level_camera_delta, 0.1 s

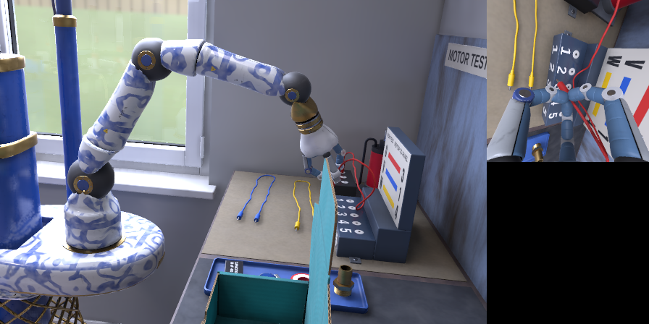R 242 363 1023, 48 86 14, 83 -40 -39, 2, tips 0 -7 130, 9 3 133, -9 4 133. Base. Camera 496, 2 31 95, 100 -6 0

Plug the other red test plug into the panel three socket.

R515503474485477492498t500502499i492497494m508496494 B500500500
